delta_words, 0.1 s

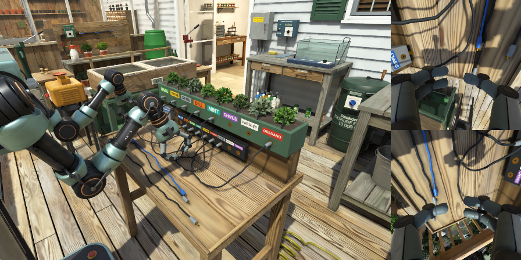R -66 480 717, 41 91 1, 77 -36 53, 25, tips 0 -21 130, 12 20 130, -12 20 131. L -358 490 1127, 14 95 28, -74 29 -61, 24, tips 0 22 130, 12 -20 130, -12 -20 130. Base. Camera 629, -1 47 89, 100 3 0

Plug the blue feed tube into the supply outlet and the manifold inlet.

R away 3 tipaway 0 open 1t500500500i500501500m500500500 L down 2 away 2 tipaway 0 close 1t500500500i500500500m500500500 B477468498
